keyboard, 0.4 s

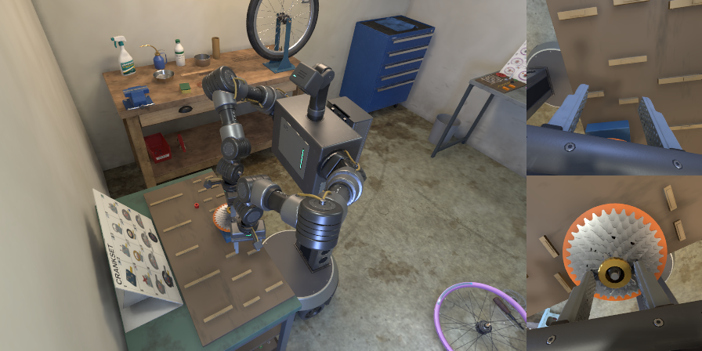R -84 915 794, 0 100 0, -27 0 96, 49. L -15 899 603, 0 100 0, -99 0 -17, 63. Base. Camera 1905, 3 68 73, 100 -4 0

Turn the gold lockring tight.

R> r1 x40
